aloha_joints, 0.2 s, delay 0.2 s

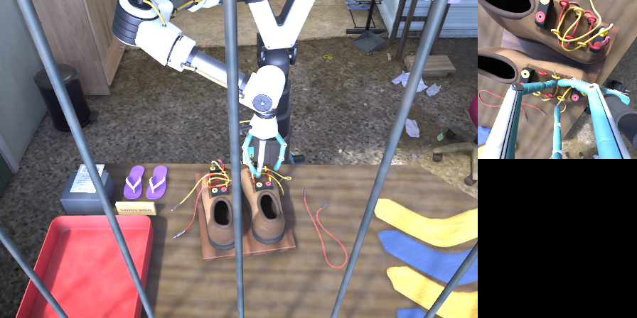R joints 105 39 -121 109 -96 69 81, 477 -150 907, 13 -10 -99, -97 19 -15, 40, tips 0 -9 199, 9 2 201, -52 30 200. Torso joints 395. Base. Camera 1298 -304 1835, -69 8 -72, 14 99 -2
[1.840, 0.684, -2.107, 1.901, -1.679, 1.203, 1.414, 0.23, 0.000, -0.009, 0.199, 0.009, 0.002, 0.201, -0.052, 0.030, 0.200, 0.395, 0.000, 0.000, 0.000]

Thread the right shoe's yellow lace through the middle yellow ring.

[1.837, 0.685, -2.105, 1.882, -1.673, 1.209, 1.454, 0.21, 0.000, -0.008, 0.201, 0.002, 0.006, 0.198, -0.053, 0.030, 0.199, 0.395, 0.000, 0.000, 0.000]
